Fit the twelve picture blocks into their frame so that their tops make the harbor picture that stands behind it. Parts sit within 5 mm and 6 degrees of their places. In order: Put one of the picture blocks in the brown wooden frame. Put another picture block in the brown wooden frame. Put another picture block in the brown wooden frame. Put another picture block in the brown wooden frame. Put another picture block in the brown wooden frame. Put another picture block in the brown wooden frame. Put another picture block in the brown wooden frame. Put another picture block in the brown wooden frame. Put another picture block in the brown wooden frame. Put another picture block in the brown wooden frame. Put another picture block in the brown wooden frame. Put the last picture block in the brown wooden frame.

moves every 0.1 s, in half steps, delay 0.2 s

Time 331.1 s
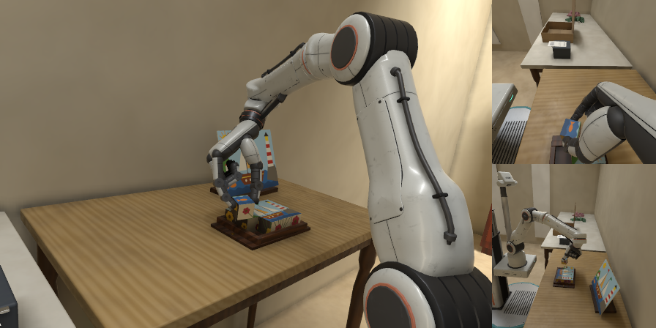C512 R508561437538586466412522457018t521539676i522595678m509564590r486560580l469560572e544481382

R522502495496474483500
R522502495496476483500
R516502495497482487500
R510500497500488490500
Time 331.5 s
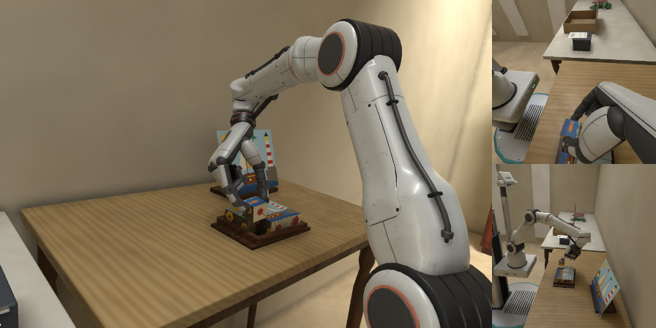C512 R514561437555579473426532440018t521539676i522595678m509564590r486560580l469560572e540484384

R506498498501492494500
R502498499499498498500
hold
R502500499
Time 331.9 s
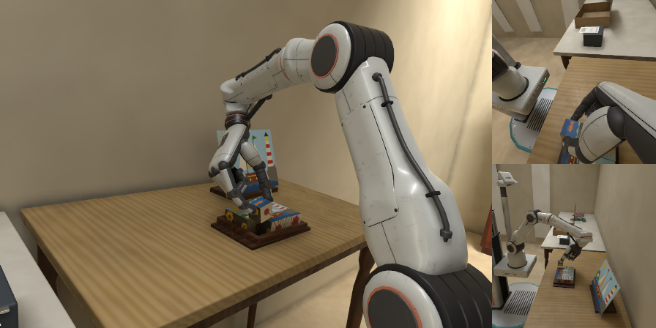C512 R516561437561576477432535436018t521539676i522595678m509564590r486560580l469560572e538484384

hold
hold
R500500497
R501500494
hold
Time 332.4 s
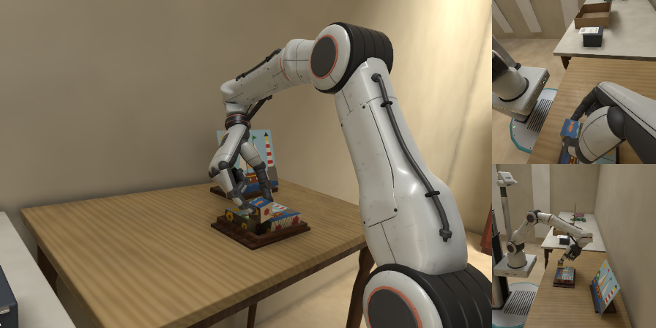C512 R515561437560576476431534436018t521539676i522595678m509564590r486560580l469560572e538484385

hold
hold
R500514503
R502526506
R502526509
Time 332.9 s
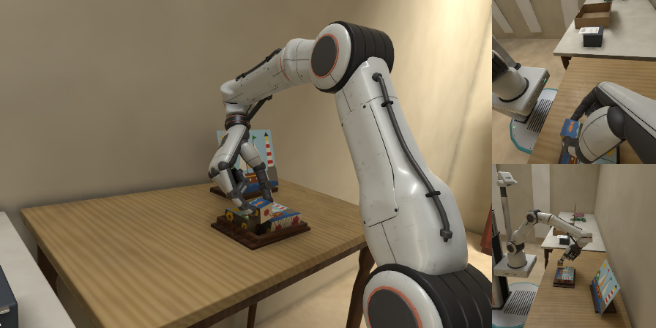C512 R515562436560576476431534436018t521539676i522595678m509564590r486560580l469560572e538484385

R500518510
R502512512
R502508509
R501508504
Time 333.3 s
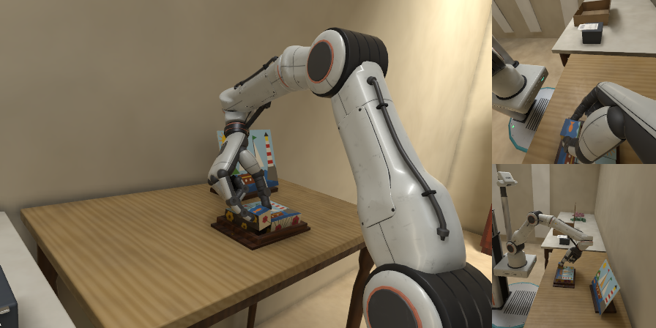C512 R515567438560576475431534436018t521539676i522595678m509564590r486560580l469560572e537486387

R501510502
R502512499
R502512499
R502512499
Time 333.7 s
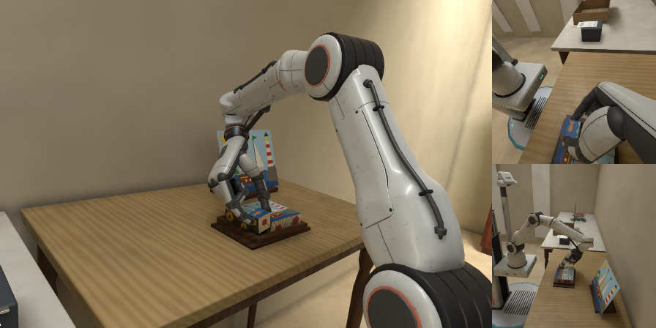C512 R515569440560576475431534436018t522540676i522595678m509564590r486560580l469560572e537487389

R502510499t502514496i502485496
Rt500505499i500495499
R502500499t500499500i500501500
Ri500501500
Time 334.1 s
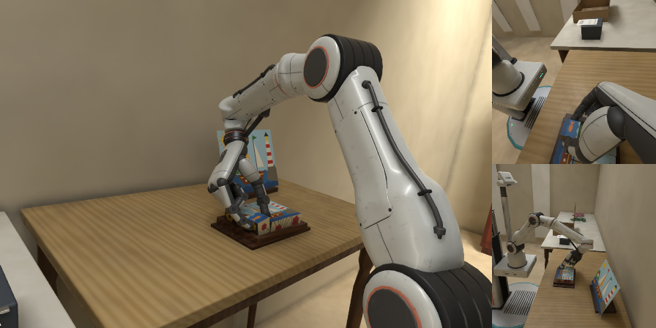C512 R516572440560576475431534436018t522539676i522595678m509564590r486560580l469560572e537488389

Rt499498500i500501500
Rt499497500i500501500
Rt499495500i500503500
hold
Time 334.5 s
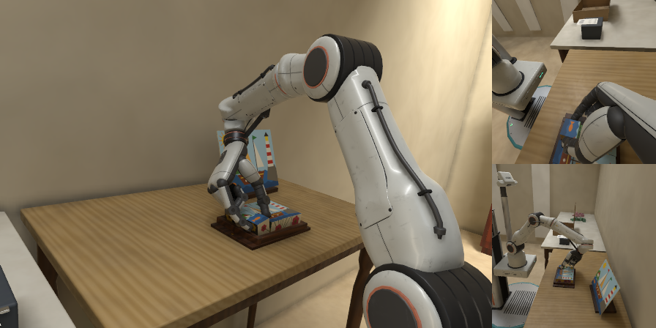C512 R516572440560576476431534436021t522538676i522598678m509564590r486560580l469560572e537488389

Rt500496500m500499505r500498503l500499502
Rm500498510r500499505l501497507
Rm500498511r500499505l500498504
Rt500499501i500501500m500500508r500498509l501498506
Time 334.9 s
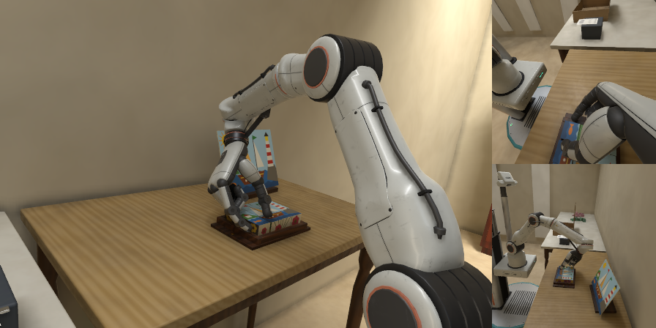C512 R516572440560576476431534436028t521532676i522601678m509563593r486559582l469559574e537488389

Rm500499504l500500504
Rm500500503r500499506l500501504
Rm500500503r500500503l501500502
R500496497
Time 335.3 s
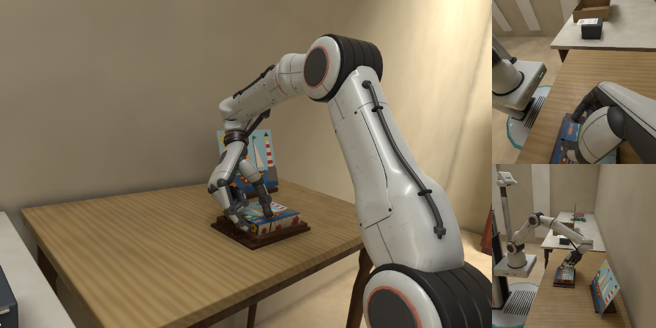C512 R516572440560576476431534436029t521531677i522602678m509561603r486557591l469557581e537488389

R502482496504500502500l501499501
R501464492507500505500t500497500i499502500l500499501
R495438478506502508500t500494500i499506500l500499501
R490424462503502510500i500505500l501499501
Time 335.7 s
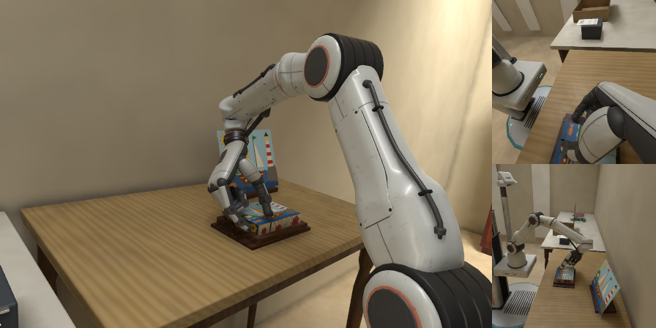C512 R516571440560576476431535436029t521531677i522602678m509561605r486557593l470557583e537487388

R485426446497502513500
R480436431490504513500
R477446424484504513500
R475450418480502513500
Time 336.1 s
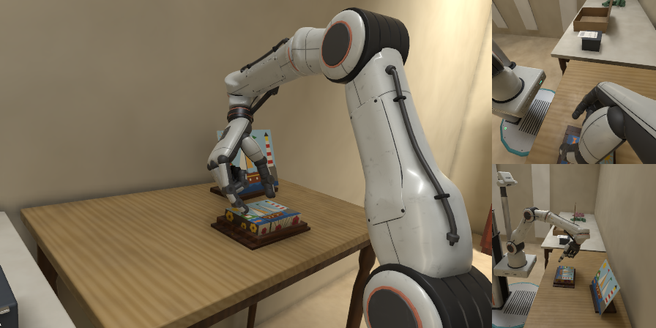C512 R513557432554582478428531438037t521525677i521608678m509561605r486557594l470555584e541479378

R473454412477500513500
R473460412476500512500
R476468422478498510500
R479474432479498509500
